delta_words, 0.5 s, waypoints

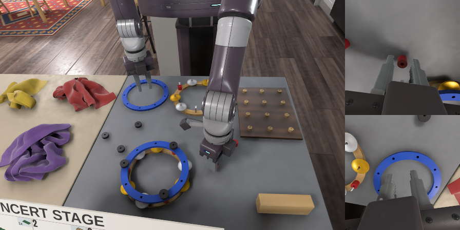R -154 486 638, 0 100 1, -96 0 -30, 28. L 69 561 349, 0 100 0, -61 0 -79, 30. Base. Camera 592, -7 71 70, 99 10 0

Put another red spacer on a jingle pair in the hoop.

R right 0 L down 15 tipaway 0 B500500500
